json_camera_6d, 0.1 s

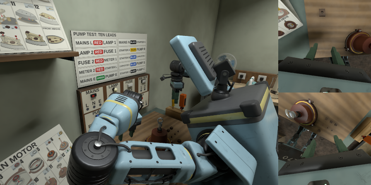R 224 44 968, -1 94 33, -2 -33 94, 60. L -62 204 719, -15 84 52, 84 -17 51, 46. Base. Camera 651, 1 -94 -33
{"right": {"position": [0.224, 0.044, 0.968], "rotation": [-1.000, -0.003, -0.022, -0.020, -0.330, 0.944], "gripper": 0.060}, "left": {"position": [-0.062, 0.204, 0.719], "rotation": [-0.519, -0.518, 0.680, 0.841, -0.169, 0.514], "gripper": 0.046}, "base": [0.000, 0.000, 0.000]}

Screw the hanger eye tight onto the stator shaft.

{"right": {"position": [0.232, 0.051, 0.981], "rotation": [-1.000, 0.004, -0.021, -0.022, -0.332, 0.943], "gripper": 0.060}, "left": {"position": [-0.062, 0.204, 0.719], "rotation": [-0.520, -0.517, 0.680, 0.841, -0.168, 0.515], "gripper": 0.046}, "base": [0.000, 0.000, 0.000]}
